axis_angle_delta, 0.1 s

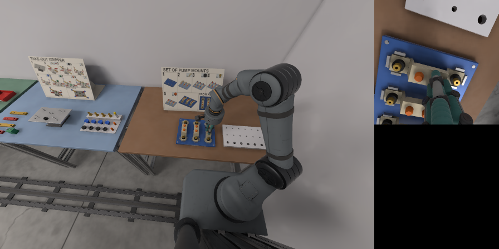R 428 71 910, 1 0 -100, -50 -86 -1, 14. Base. Head 5 56. Camera 8 174 1587, 56 5 -83, 9 -100 0

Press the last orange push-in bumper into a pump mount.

position: 0.0 0.0 -0.2; rotation: -0.46 0.87 0.19 0.2; gripper: 0.0
base: 0.0 0.0 0.0
